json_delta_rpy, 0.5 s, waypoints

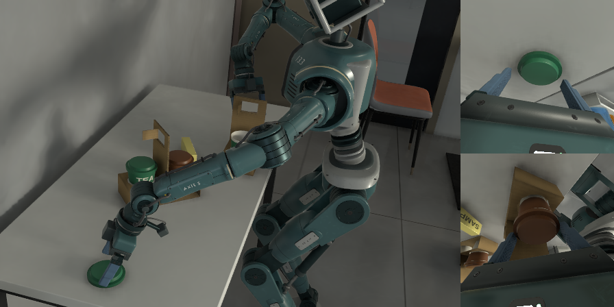R 266 -82 137, -30 40 -86, -83 -56 3, 89. L 479 666 30, 40 13 -91, -32 95 -1, 100. Base. Camera 75 1613 900, 13 -87 -48, -98 -19 9

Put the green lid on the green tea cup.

{"right": {"position": {"x": -4.8, "y": 5.9, "z": -8.5}, "rotation": {"roll": -2.9, "pitch": -2.1, "yaw": 0.0}, "grip": 0.80}, "left": {"position": {"x": -0.5, "y": 0.4, "z": -11.1}, "grip": 0.83}}
